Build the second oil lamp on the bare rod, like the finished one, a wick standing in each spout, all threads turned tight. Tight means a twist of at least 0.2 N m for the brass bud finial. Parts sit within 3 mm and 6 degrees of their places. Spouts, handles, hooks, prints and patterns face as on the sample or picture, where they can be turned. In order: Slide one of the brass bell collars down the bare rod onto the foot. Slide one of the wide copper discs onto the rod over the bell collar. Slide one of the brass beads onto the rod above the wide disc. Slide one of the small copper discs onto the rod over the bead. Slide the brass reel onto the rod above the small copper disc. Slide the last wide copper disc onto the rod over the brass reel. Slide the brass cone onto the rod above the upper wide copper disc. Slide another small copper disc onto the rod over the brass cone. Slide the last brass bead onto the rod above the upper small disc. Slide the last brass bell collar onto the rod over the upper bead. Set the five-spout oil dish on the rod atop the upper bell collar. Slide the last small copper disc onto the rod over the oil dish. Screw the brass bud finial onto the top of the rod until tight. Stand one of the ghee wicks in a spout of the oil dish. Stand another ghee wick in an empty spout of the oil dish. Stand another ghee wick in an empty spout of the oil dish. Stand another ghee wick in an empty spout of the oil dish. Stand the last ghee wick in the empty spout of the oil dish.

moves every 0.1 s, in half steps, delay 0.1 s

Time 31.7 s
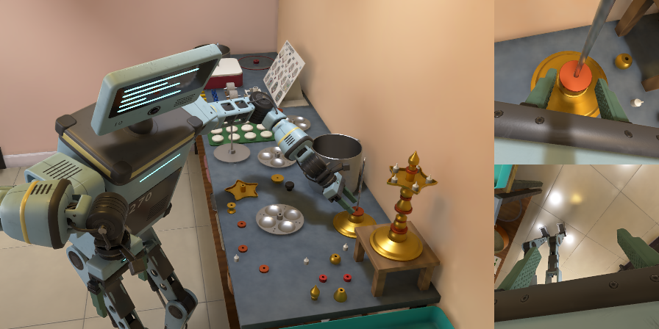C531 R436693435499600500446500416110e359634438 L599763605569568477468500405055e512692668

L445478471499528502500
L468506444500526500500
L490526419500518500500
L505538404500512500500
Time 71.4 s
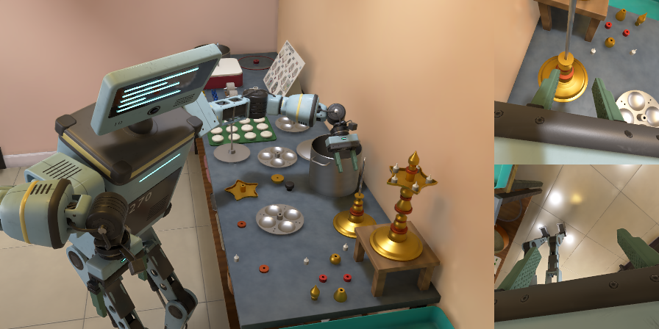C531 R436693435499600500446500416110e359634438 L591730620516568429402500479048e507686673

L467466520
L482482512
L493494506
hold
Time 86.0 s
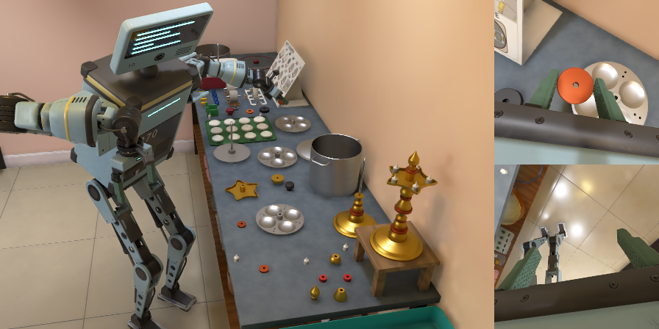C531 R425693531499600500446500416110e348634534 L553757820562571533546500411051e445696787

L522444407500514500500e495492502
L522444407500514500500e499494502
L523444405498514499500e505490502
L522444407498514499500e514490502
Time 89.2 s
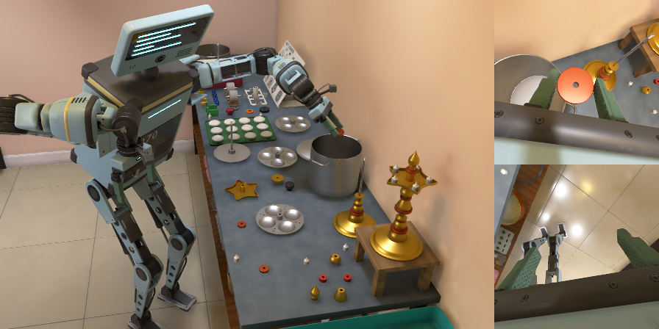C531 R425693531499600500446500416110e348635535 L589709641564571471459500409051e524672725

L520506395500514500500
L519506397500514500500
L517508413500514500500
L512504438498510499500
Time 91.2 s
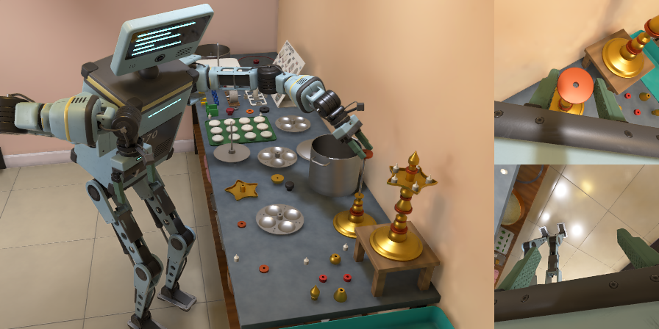C531 R425693531499600500446500416110e348635534 L604707604562567460446500416051e525673688

L499512502
L499512502
L497512501
L497512501
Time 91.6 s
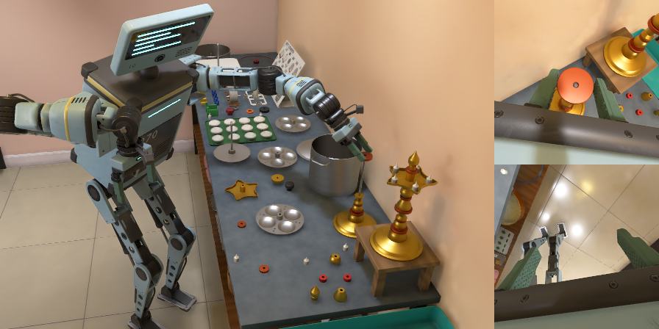C531 R425693531499600500446500416110e348635534 L604709604562567460446500416051e525674689

L497518501
L497524501
L497528501
hold
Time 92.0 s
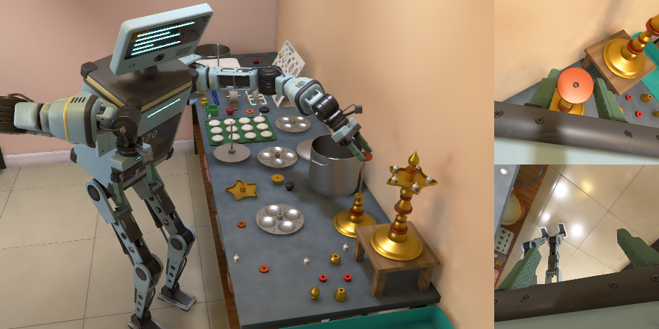C531 R425693531500600500446500416110e348635534 L604709604564565459446500416051e525675690

hold
L499510502
L499494502
L497480501505500504500
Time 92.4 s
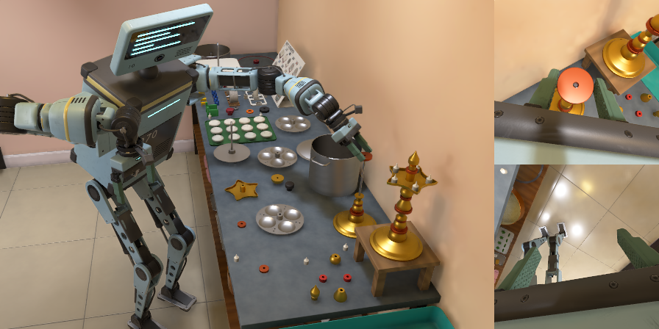C531 R425693531499600500446500416110e348635534 L604709604562567460446500416051e525675689

L492468503
L476478515501500503500e504478526
L464496528502500505500
L460512530504500506500
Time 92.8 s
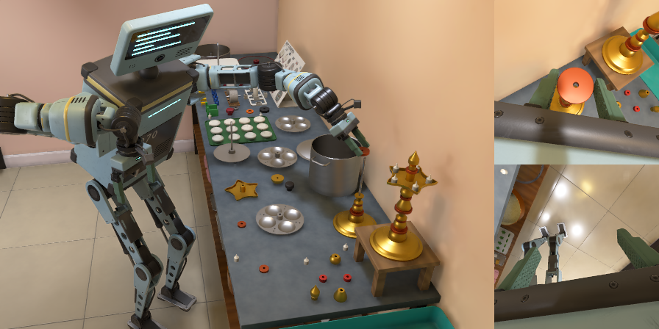C531 R425693531500600500446500416110e348635535 L599705607561569461446500416051e526671695

L464518526504500506500
L478526514
L492530503
L498522499
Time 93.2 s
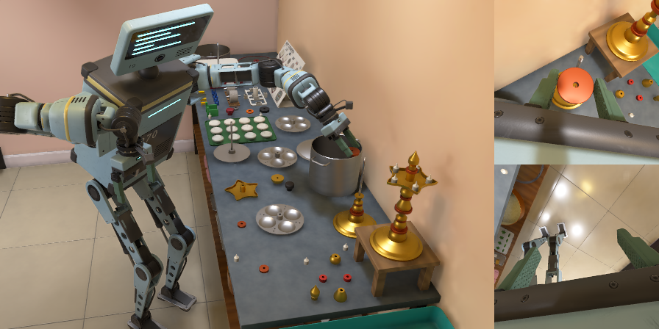C531 R425693531499600500446500416110e348635534 L594710611559571462446500416051e526672700

hold
hold
hold
L507482494499500497500
L514468489497500497500
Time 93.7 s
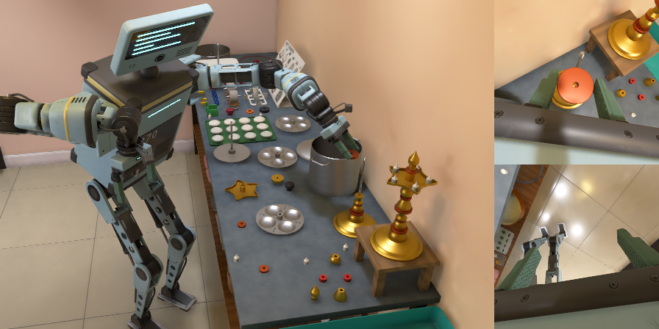C531 R425693531499600500446500416110e348635534 L595710610560571462446501416051e526672700

L527470479496500494500
L540482474496500494500
L538494473
L530500481499500497500
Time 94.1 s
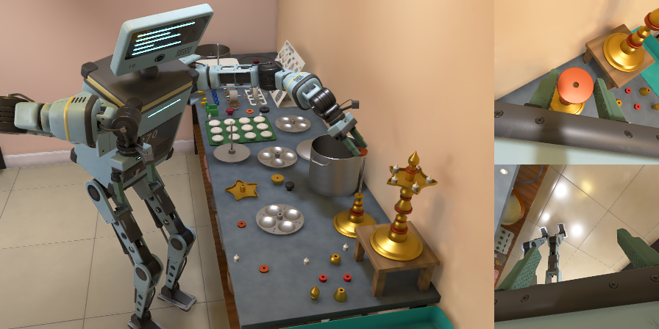C531 R425693531499600500446500416110e348635535 L601706606561568460445500416051e526672694

L517504490
L505506498
L500510500
L500512500
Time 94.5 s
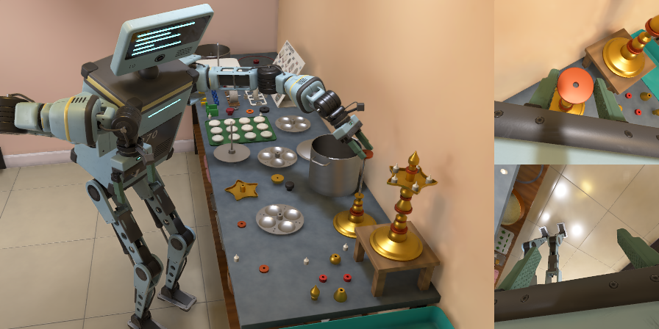C531 R425693531499600500446500416110e348635534 L604707604562568460445500416051e525673688

L498512499
L497512501
L498512504
L498514504
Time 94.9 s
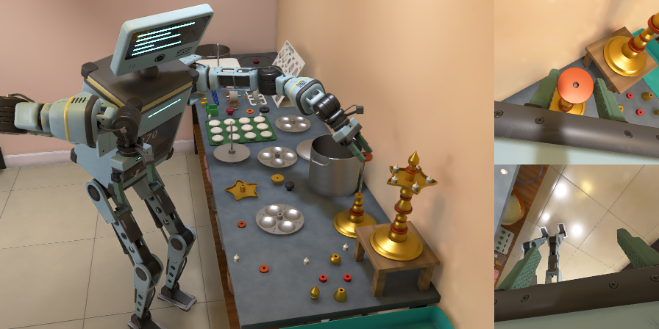C531 R425693531499600500446500416110e348635534 L604709604562567460445500416051e525674689

L497520503
L497524503
L496512505
hold
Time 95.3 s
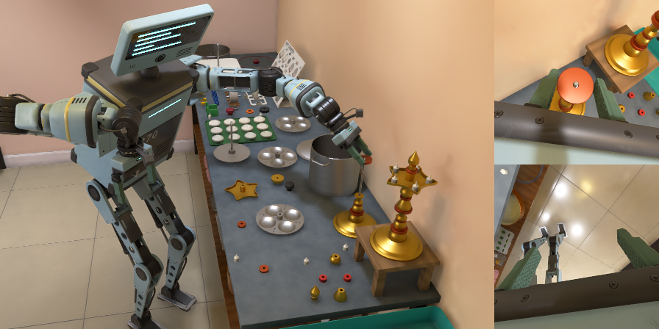C531 R425693531499600500446500416110e348635534 L604712603562567460445500416051e525676689

hold
hold
L499514502504500506500
L502528501507500510500
L502536501
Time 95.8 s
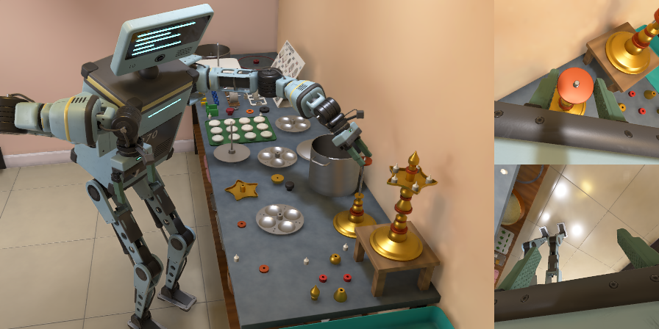C531 R425693531499600500446500416110e348635534 L604715603560570461445500416051e525677686

L500542500
L500560500
L500578500
L500590500
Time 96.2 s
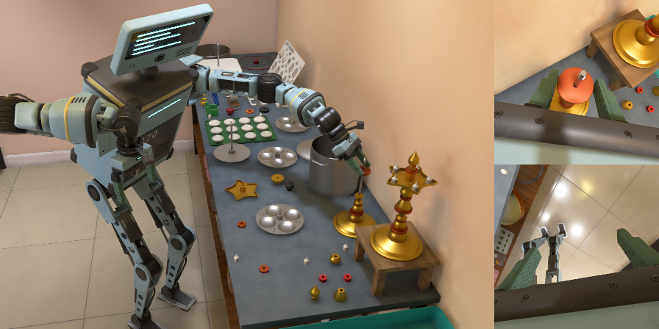C531 R425693531499600500446500416110e348635534 L605726603559571462445500416051e524681685

L500590500
L500576500502500501500
L500556500
L500534500
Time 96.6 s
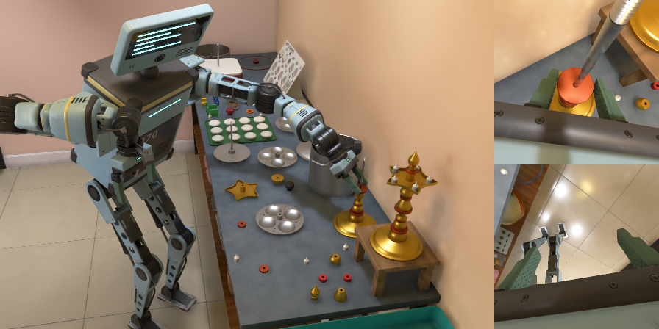C531 R425693531499600500446500416110e348635534 L605744603559571462446501416051e523690682

L499522502
L500510500
hold
hold
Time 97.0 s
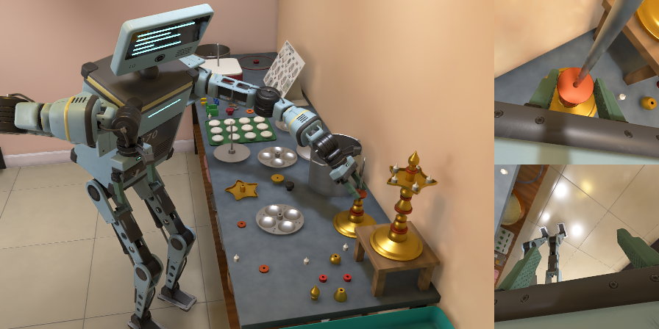C531 R425693531499600500446500416110e348635534 L605749603559571462445501416051e522694681

hold
L500498500500500500516
hold
hold
hold
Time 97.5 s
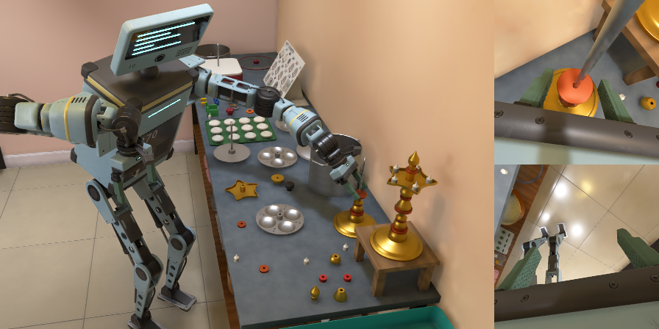C531 R425693531499600500446500416110e348635534 L605748603559571462445501416067e522693681

L493494506e508486517
L481478513
L464462526
L448452534
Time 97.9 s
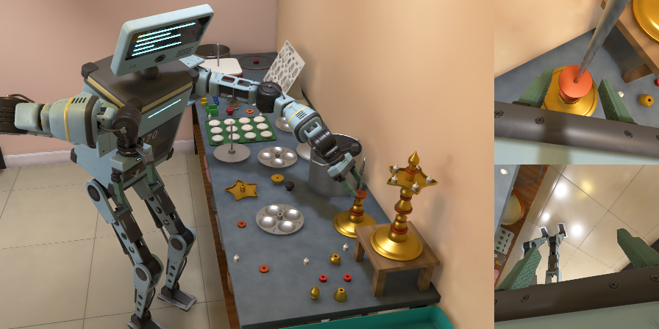C531 R425693531499600500446500416110e348635534 L600743606559571462446501416067e525688689

L436456541499500502500
L424474547
L427492546
L443498536
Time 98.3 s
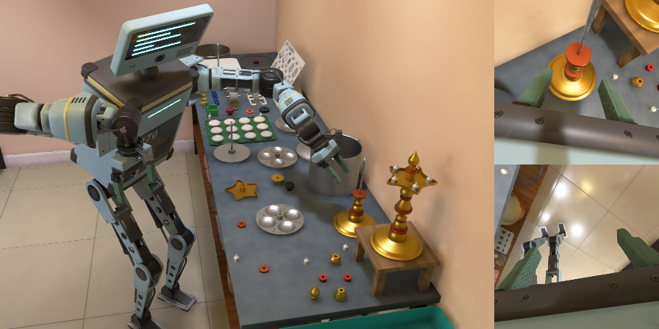C531 R425693531499600500446500416110e348635534 L585737616559571462446500416067e527684708

L464500521
L483502508
hold
hold
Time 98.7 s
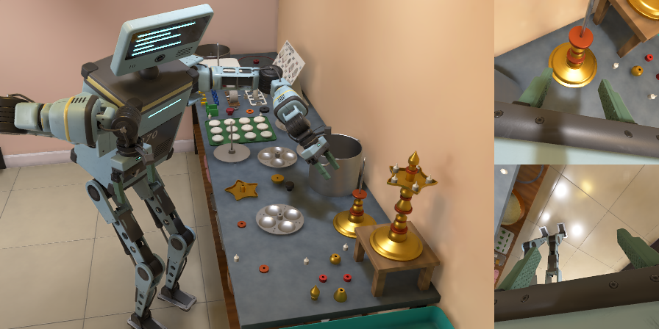C531 R425693531499600500446500416110e348635534 L580737619559571462446501416067e526684713

L500500500
B501498500
B504495500
B508491500
B512487500
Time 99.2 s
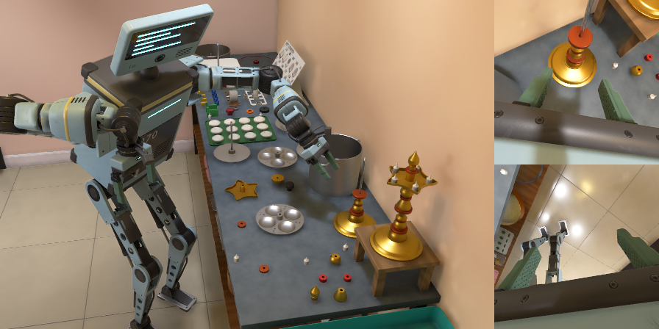C531 R425693530499600500446500416110e348635532 L580737618559571462446500416067e527684710

B515482500
B518479499
B520476499
B523473500
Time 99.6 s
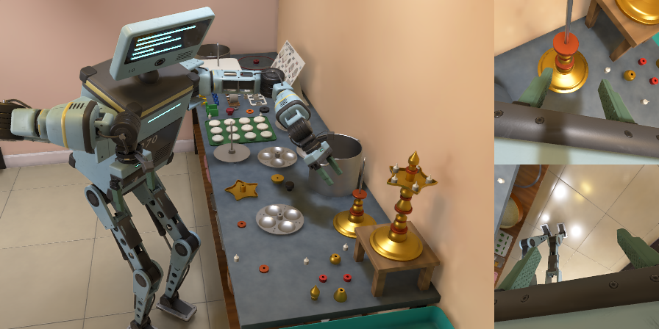C531 R426693519499600500446500416110e350635520 L582737606559571462445500416067e528684698

B525470500
B527467500
B529465499
B531464499
